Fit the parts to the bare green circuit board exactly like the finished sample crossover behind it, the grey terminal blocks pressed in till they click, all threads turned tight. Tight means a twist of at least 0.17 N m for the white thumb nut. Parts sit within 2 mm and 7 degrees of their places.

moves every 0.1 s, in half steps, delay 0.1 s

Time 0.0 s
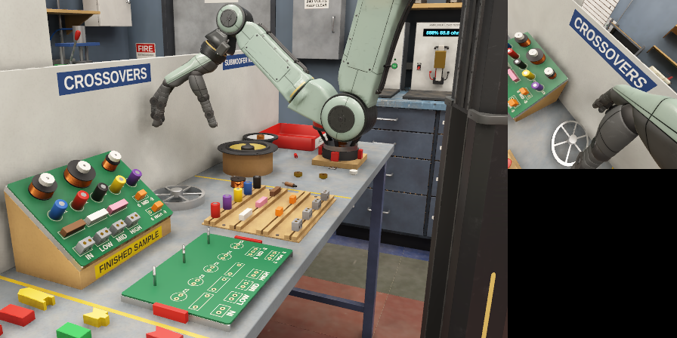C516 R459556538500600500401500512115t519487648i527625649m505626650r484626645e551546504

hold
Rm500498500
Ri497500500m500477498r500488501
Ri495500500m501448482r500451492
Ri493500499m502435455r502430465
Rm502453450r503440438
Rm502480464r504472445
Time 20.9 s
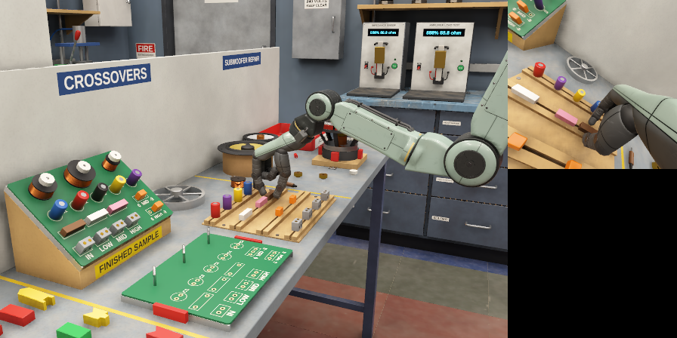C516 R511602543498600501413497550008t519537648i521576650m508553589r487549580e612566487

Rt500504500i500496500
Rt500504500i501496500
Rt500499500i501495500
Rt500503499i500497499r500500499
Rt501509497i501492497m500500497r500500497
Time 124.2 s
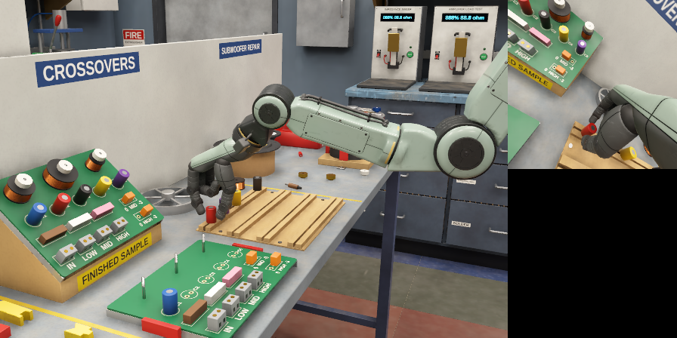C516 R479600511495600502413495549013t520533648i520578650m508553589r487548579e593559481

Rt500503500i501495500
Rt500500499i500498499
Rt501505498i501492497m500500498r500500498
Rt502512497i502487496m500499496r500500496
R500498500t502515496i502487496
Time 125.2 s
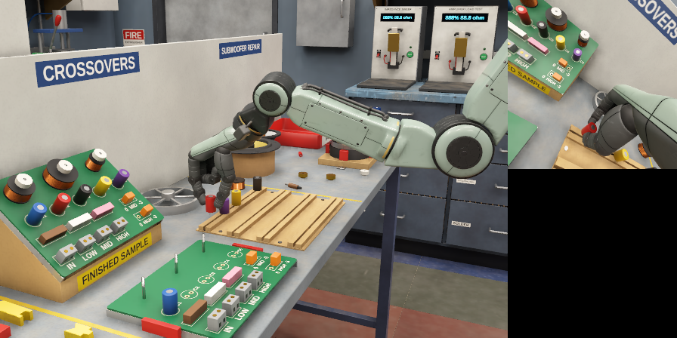C516 R479592510495600503413495549006t520537648i522573650m508552582r487548573e592559481

R498468442m500500496r500501497
R498486418500502500500
R496496402m500501497r500501497
R496500396
R496502396500502498500
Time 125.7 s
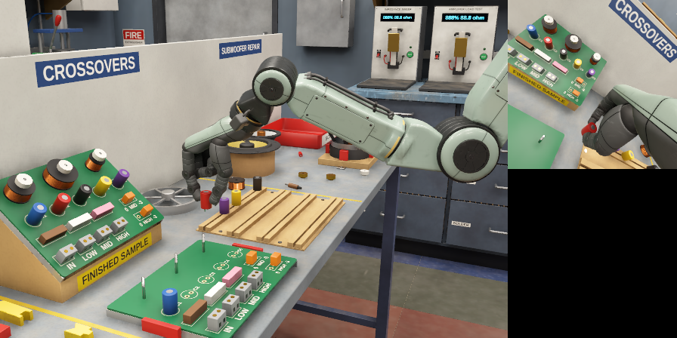C516 R478586490495600503413494550007t520537648i522573650m508553577r487550568e590558474

R496500396m500501499r500502499
R496500396
R496500398
R496500398
R496500396498502500500
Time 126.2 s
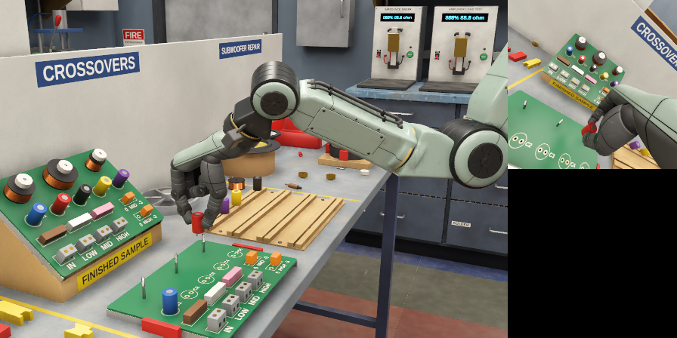C516 R477586464496600503414495551007t520537648i522573650m508554576r487552567e589557463

R496500398
R496504406
R496512418
R498532448
R500546476
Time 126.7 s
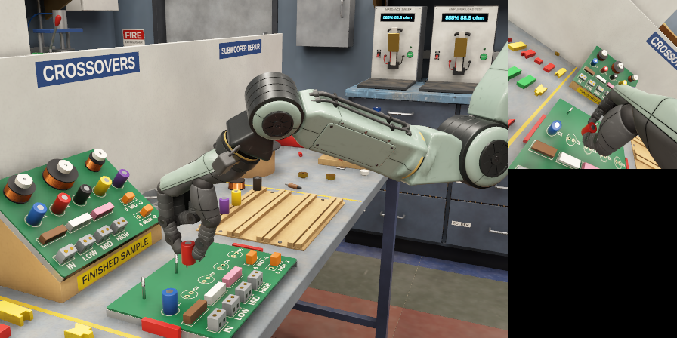C516 R476588436496600503414495552007t520537648i522573650m509554576r487552567e585554452

R502546494
R502532500
R500516502
hold
hold
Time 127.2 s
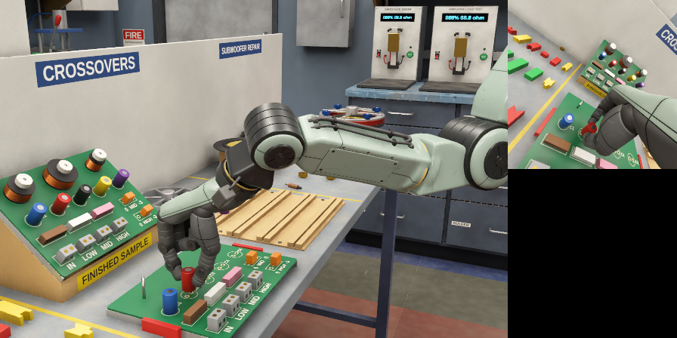C516 R476597435496600503414495552007t520537648i522573650m509554576r487552567e586554451

hold
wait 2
R500500500502502500500
R500502500
R500506500
R500508500
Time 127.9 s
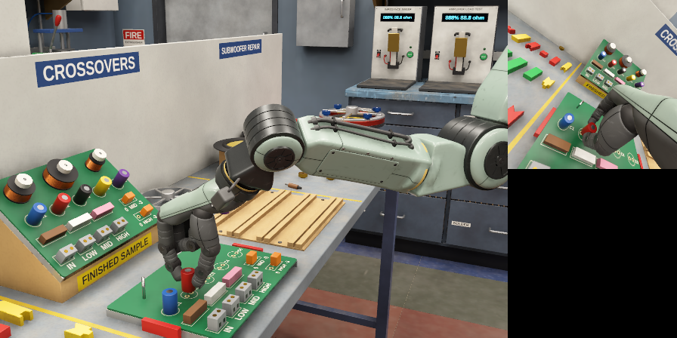C516 R476597435496600503415495552007t520537648i522573650m509554576r487552567e586554451

R500510502
R500508500
R500504500
hold
hold
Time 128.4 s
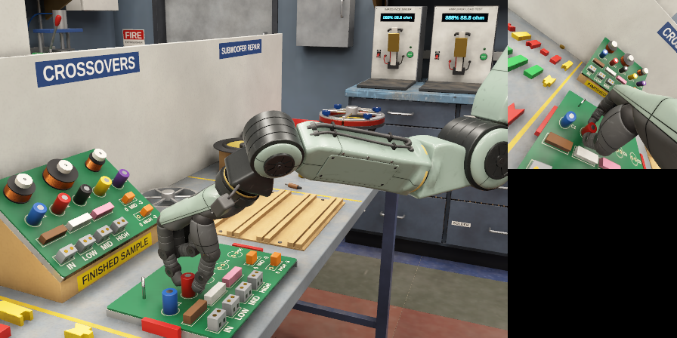C516 R476599435496600503415495552007t520537648i522573650m509554576r487552567e586554451

Rt502507498i501494498
R500498500t500501500i500499500
R500496500t500499500i500501500
hold
R500496502t500499500i500501500
R500496502
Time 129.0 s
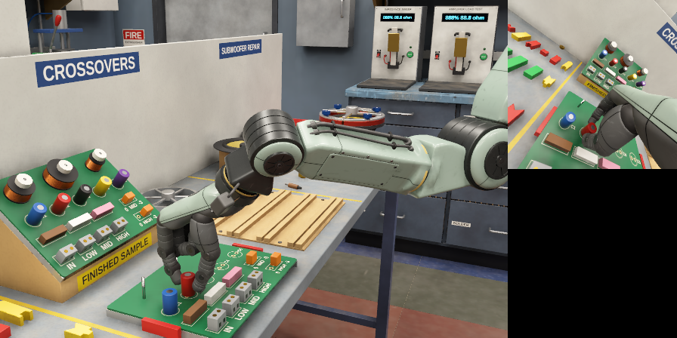C516 R476599435496600503415495552010t520535648i521574650m508554576r487552567e586554451

R500490500t500497500i499503500
R502480500t500499500i500501500
R502460504t500497500i499504500m500500501r500499501
R504448514i499504500m500501504r500498505
R510460538m500498508r500499506
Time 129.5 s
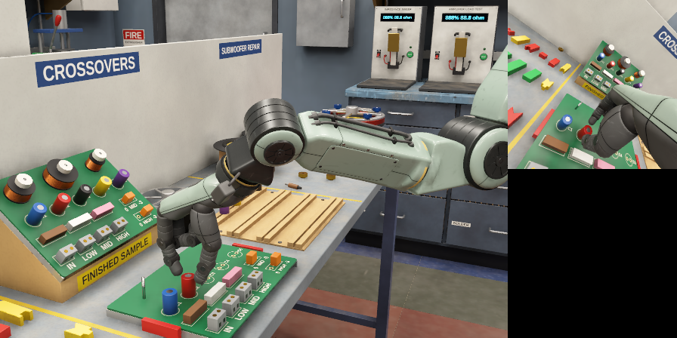C516 R476594435495600503415494552013t519533648i521577650m508554576r487552567e586554451

R516482564m500496507r500499506
R520496584500498500500i500501500m499499507r500499506
R524502598m499500506r500499506
R526504602m499502504r500499505
R526502600m500500503
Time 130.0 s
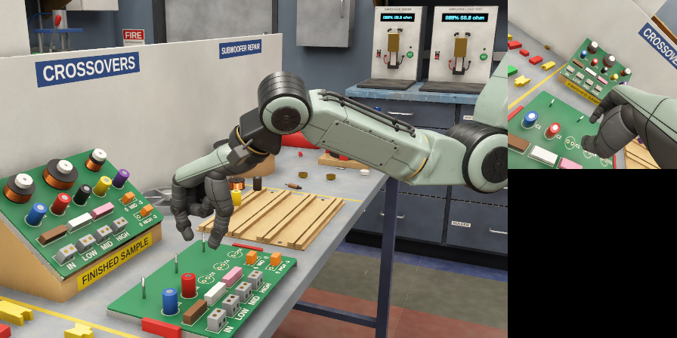C516 R480588451495600503414494551016t519532648i520581650m508552585r487549576e591558459

R526502600r500499501
R524502602m500500501
R524502602500498500500
R526500600
R526502600
